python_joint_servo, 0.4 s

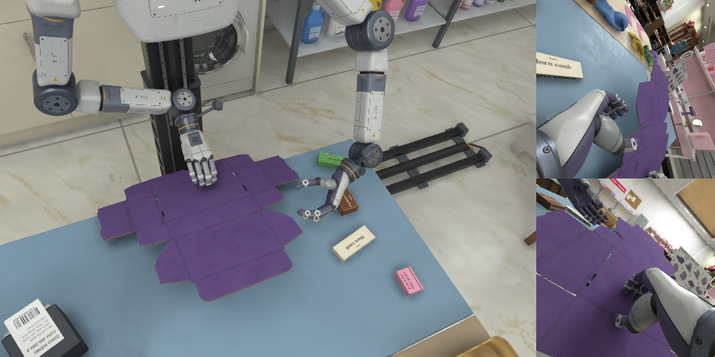R joints -7 19 -82 91 -68 -77 104, 231 -8 835, 40 -1 -92, 92 -1 40, 40, tips 14 18 124, 21 72 125, 4 73 125, -12 74 122, -28 76 109. L joints 31 45 -79 61 -6 49 151, 449 173 923, -29 -96 -7, -88 24 41, 51, tips 15 -13 125, 21 -80 126, 4 -80 125, -13 -81 122, -28 -83 109. Torso joints 917. Base. Camera 916 -237 1856, -49 31 -81, 42 90 9
right.servo_j([-0.125, 0.329, -1.437, 1.590, -1.183, -1.343, 1.816])
right.gripper.move(0.040)
right.move_thumb(0.014, 0.018, 0.124)
right.move_index(0.021, 0.072, 0.125)
right.move_middle(0.004, 0.073, 0.125)
right.move_ring(-0.012, 0.074, 0.122)
right.move_little(-0.028, 0.076, 0.109)
left.servo_j([0.547, 0.791, -1.382, 1.072, -0.103, 0.863, 2.633])
left.gripper.move(0.051)
left.move_thumb(0.015, -0.013, 0.125)
left.move_index(0.021, -0.080, 0.126)
left.move_middle(0.004, -0.080, 0.125)
left.move_ring(-0.013, -0.081, 0.122)
left.move_little(-0.028, -0.083, 0.109)
torso.move(0.917)
base.move(0.000, 0.000, 0.000)

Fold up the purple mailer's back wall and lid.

right.servo_j([-0.122, 0.310, -1.445, 1.525, -1.248, -1.356, 1.881])
right.gripper.move(0.019)
right.move_thumb(0.016, 0.030, 0.122)
right.move_index(0.021, 0.067, 0.124)
right.move_middle(0.004, 0.071, 0.124)
left.servo_j([0.521, 0.759, -1.385, 1.184, -0.103, 0.722, 2.615])
left.move_middle(0.004, -0.079, 0.125)
left.move_ring(-0.012, -0.081, 0.122)
